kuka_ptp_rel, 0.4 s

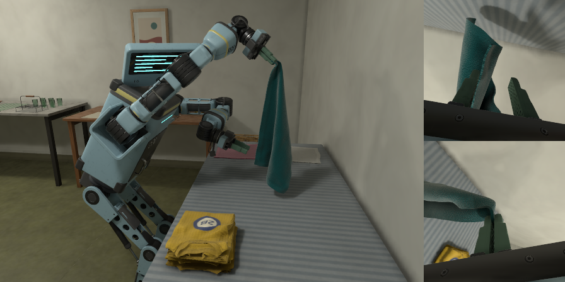R joints 162 -4 -90 40 69 -101 -29, 642 -92 1348, 68 -39 -62, 54 -30 79, 3. L joints 120 13 -101 118 -164 93 102, 544 -32 960, 93 -14 -35, 15 99 0, 47. Torso joints 364. Base. Camera 609 -1327 1388, -16 94 -29, 99 16 -1

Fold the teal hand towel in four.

R: PTP_REL {A1 0.00, A2 -0.05, A3 0.00, A4 -0.01, A5 0.00, A6 -0.02, A7 0.03}
R: GRIP(0.0)
L: PTP_REL {A1 -0.81, A2 -3.13, A3 -2.64, A4 -3.85, A5 0.20, A6 -0.40, A7 2.58}
L: GRIP(43.8)
